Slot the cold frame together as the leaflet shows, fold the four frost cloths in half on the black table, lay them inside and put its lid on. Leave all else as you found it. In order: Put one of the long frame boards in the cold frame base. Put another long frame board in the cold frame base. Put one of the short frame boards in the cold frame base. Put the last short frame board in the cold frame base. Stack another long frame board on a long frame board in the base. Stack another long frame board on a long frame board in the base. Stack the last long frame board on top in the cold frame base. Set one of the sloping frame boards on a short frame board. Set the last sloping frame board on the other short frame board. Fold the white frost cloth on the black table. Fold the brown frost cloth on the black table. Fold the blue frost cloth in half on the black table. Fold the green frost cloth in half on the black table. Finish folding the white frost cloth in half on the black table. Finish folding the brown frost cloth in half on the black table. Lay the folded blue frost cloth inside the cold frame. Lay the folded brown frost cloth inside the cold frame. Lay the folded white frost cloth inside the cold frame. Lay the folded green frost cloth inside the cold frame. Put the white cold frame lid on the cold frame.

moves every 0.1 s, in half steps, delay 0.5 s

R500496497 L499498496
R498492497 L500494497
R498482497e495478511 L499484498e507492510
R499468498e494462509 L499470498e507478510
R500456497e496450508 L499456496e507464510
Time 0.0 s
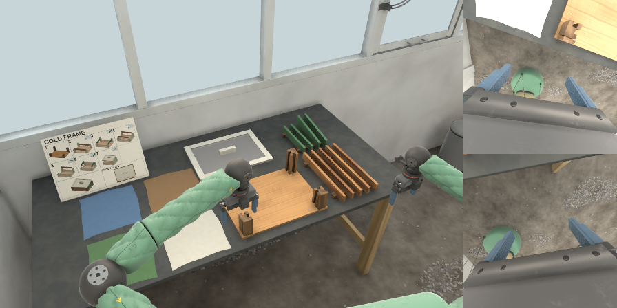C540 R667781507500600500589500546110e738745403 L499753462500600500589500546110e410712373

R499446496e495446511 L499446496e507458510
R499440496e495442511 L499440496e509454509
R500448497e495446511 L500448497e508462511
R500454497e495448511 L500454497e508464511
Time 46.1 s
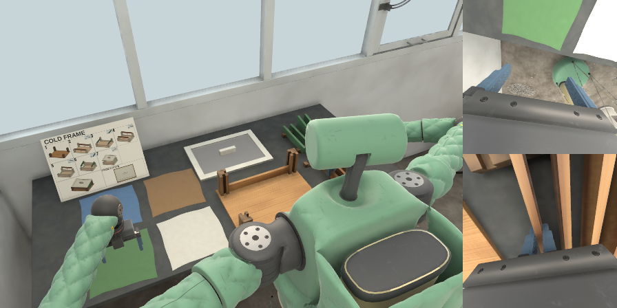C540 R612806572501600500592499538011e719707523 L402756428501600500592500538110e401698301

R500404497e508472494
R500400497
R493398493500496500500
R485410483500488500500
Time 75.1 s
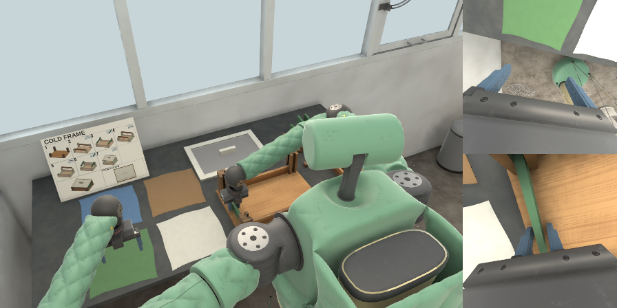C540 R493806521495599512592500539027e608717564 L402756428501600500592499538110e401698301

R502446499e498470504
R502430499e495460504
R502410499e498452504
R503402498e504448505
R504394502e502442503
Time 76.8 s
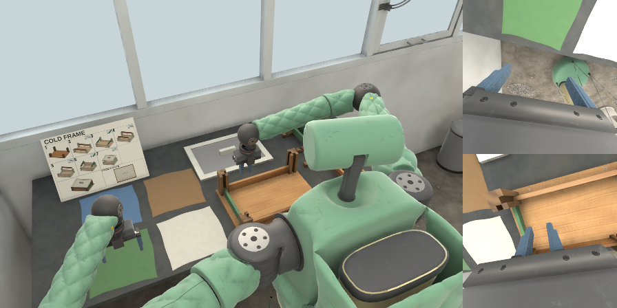C540 R510769544495599510592500538027e635695565 L402756428501600500592500538110e401699301

R562498579499500498500e546504489
R563496580499500498500e543502488
R562498579499500498500e543504488
R560496580497500500500e536504489 Le491504511
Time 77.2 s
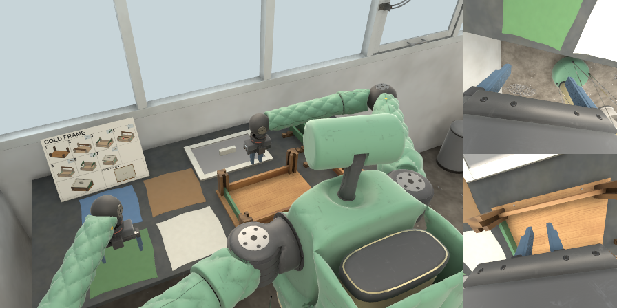C540 R523769561496600508592500538027e650695562 L402756428501600500592499538110e401698301

R561498581e532502489
R564500582499500498500
R563494580499500498500
R562496579
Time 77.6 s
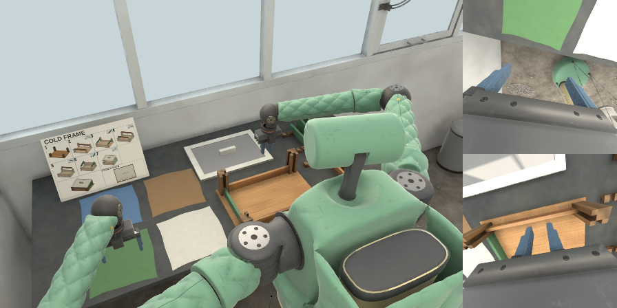C540 R535769578497600507592500538027e662695559 L402756428501600500592499538110e401697301

R564498582499502498500
R563498580499500498500e508498497
R561498577497500500500
R563496580
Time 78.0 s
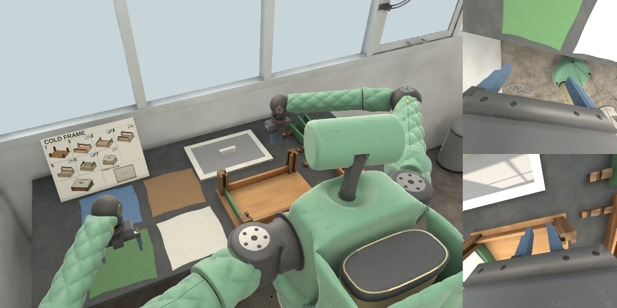C540 R547769593498600505592500539027e668695557 L402756428501600500592500538110e401698301

R563498580499500498500
R561498581499500498500
R560498580499500498500e491504504
R563498580499500498500e485500506 Le488502511
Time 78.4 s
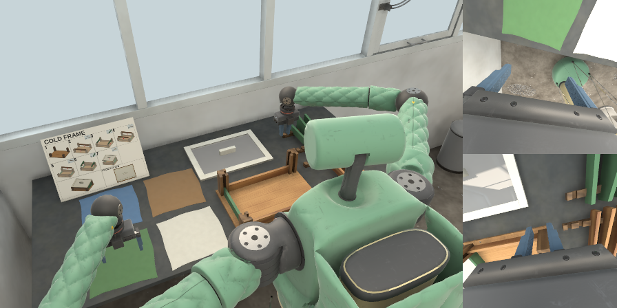C540 R561769611499600503592500538027e675696554 L402756428501600500592500538110e401698301

R562500579499500498500e481504508
R557522572499500498500e478520511
R550540565e471522514
R536570543
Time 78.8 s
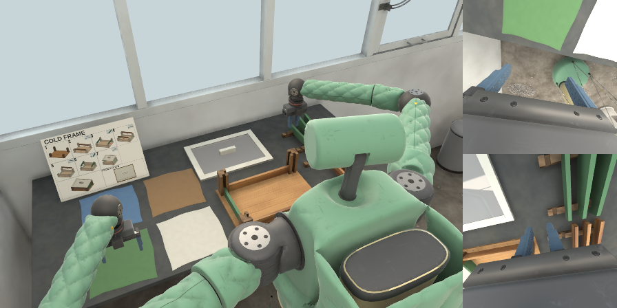C540 R573769628499600501592500538027e676697554 L402756428501600500592499538110e401698301

R520584520500500500500
R508594504
R503588500e475538506
R502572499
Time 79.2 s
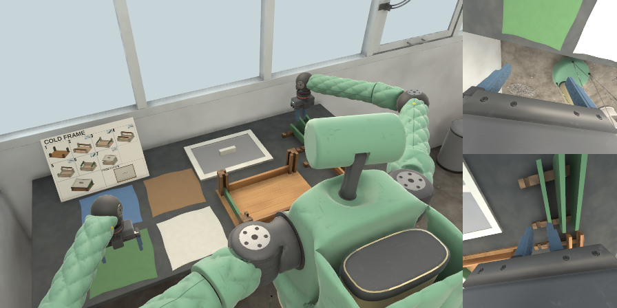C540 R585774643500600500592500538027e674699555 L402756428501600500592500538110e401699301

R503554498
R503546498
R503540498
R502532499
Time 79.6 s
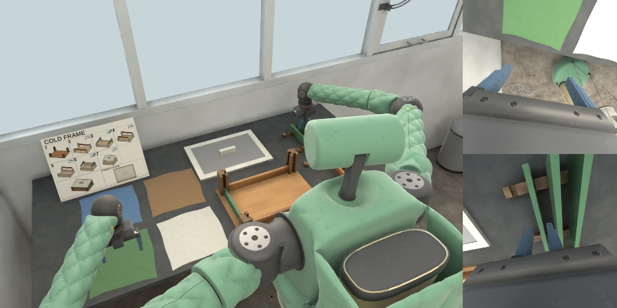C540 R587790646500600499592500538027e672705556 L402756428501600500592500538110e401699301

R502524499
R502514499
hold
hold
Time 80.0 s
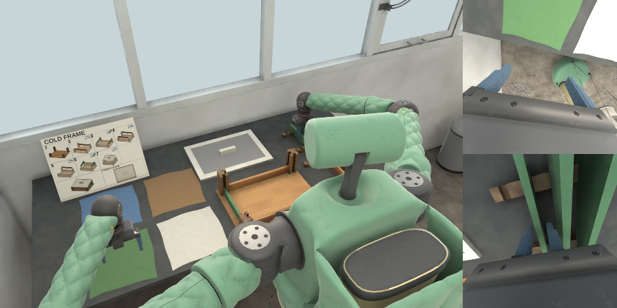C540 R587803646500600500592500538027e669712556 L402756428501600500592499538110e401698301

R502496499500500500473
hold
hold
hold
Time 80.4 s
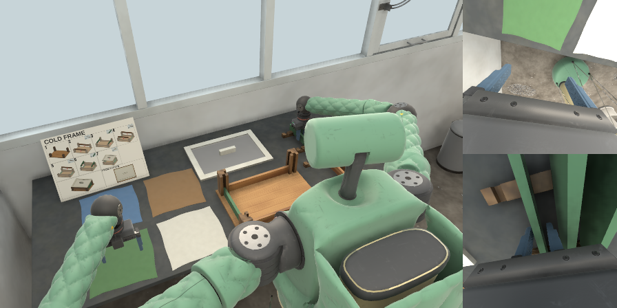C540 R587807646500600500592500538027e668714556 L402756428501600500592500538110e401698301

hold
hold
hold
hold
R503484498
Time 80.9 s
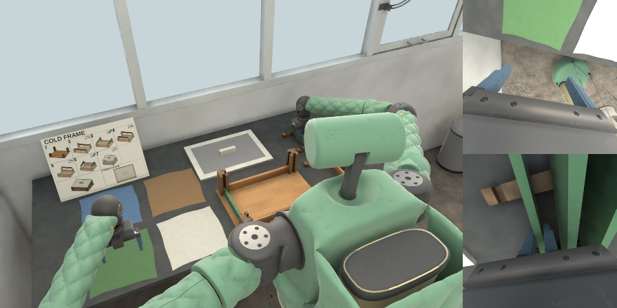C540 R587806646500600500592500538011e668714556 L402756428501600500592499538110e401698301

R503470498
R502454499e495482504
R502446499e495476504
R503428500e500472500
R503410500e501468502 Le487500512
R503402498e501464502
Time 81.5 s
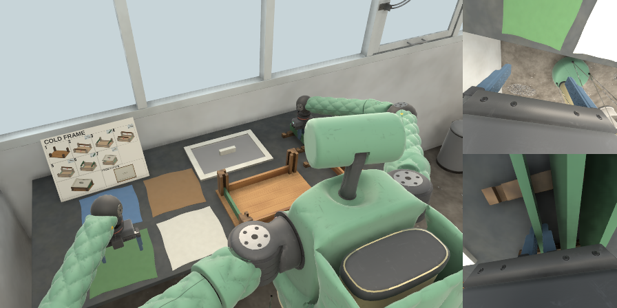C540 R587804646500600500592500538011e669712556 L402756428501600500592500538110e401698301

R502396496e500466503
R499394491e503462500
R499406478e504468499
R498430450e522474489
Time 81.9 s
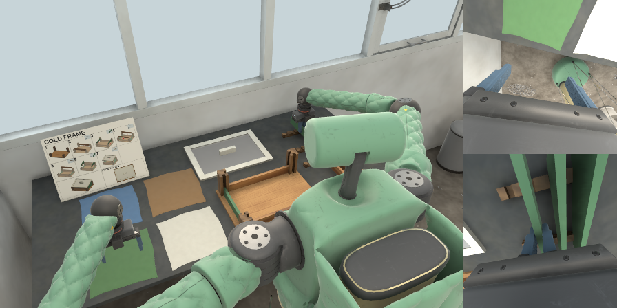C540 R587790646500600500592500538011e671706556 L402756428501600500592499538110e401697301

R496460419e535484484 Le491502511
R494486403e539498482
R491488398e534492483
R493504394 Le489500513
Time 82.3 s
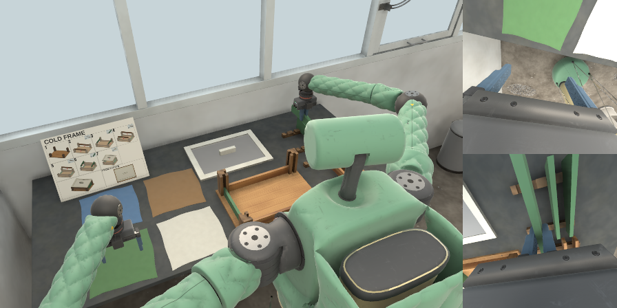C540 R587769645500600500592500538011e675697554 L402756428501600500592499538110e401698301

R491500398e528504484
R489496397 Le489486513
R492506397e528516484
R491496395e522504486
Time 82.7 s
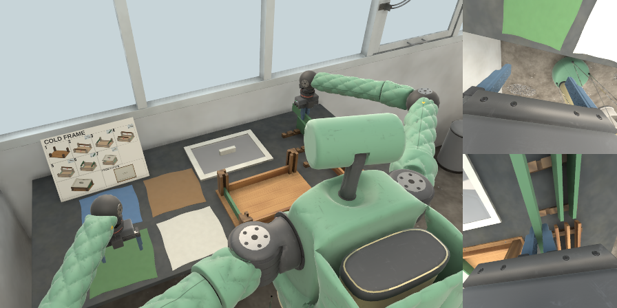C540 R585764626501600500592499538011e685694549 L402756428501600500592500538110e401699301

R493504394 Le491500511
R489496397
R491496398
R493500394
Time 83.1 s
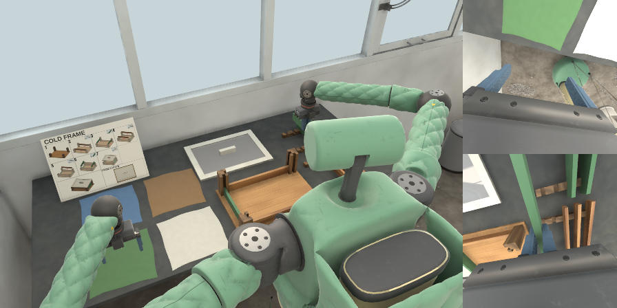C540 R583764608501600500592499538011e691694546 L402756428501600500592499538110e401700301

R492498397
R492498397
R492500404
R494516420
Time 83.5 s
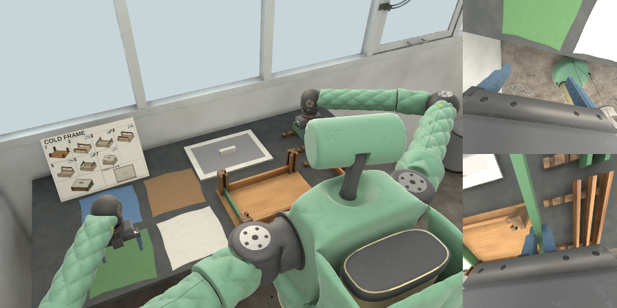C540 R580764584501600500592499538011e698694541 L402756428501600500592499538110e401698301

R497532441
R499536468e492510506
R500528490
R502514499
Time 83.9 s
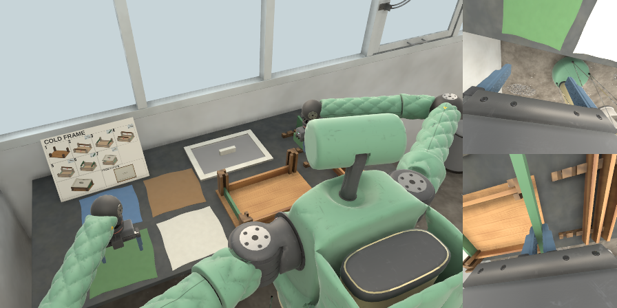C540 R578765563501600500592499538011e701695539 L402756428501600500592499538110e401698301

hold
hold
hold
R503500500
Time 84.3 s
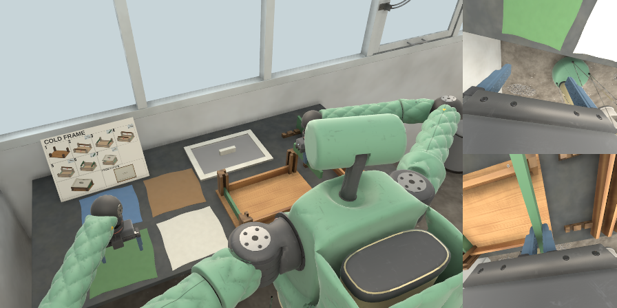C540 R577771555501600500592500538011e700697540 L402756428501600500592500538110e401699301

R503506500
R503508500
R504506499
hold
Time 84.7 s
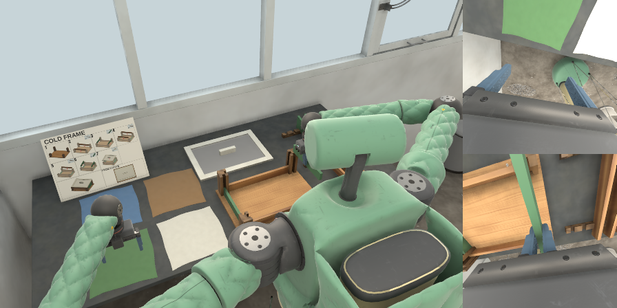C540 R577772555501600500592500538011e700697540 L402756428501600500592500538110e401699301

R503500498
hold
hold
R502502499
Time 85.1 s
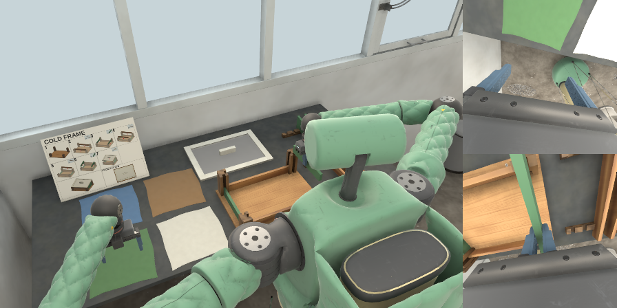C540 R577774556501600500592500538011e700698540 L402756428501600500592499538110e401699301

R502506499
R502508499
R503508500
R503508500
R504508499
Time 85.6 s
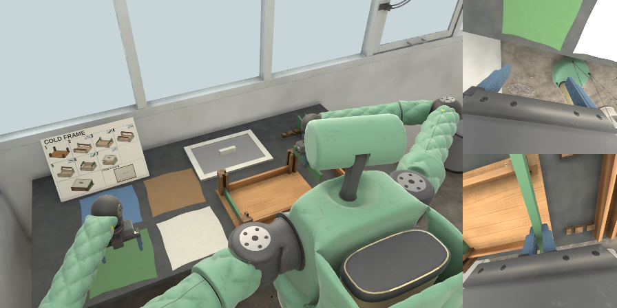C540 R577774555501600500592500538011e700698540 L402756428501600500592499538110e401699301

R503504498
hold
hold
hold
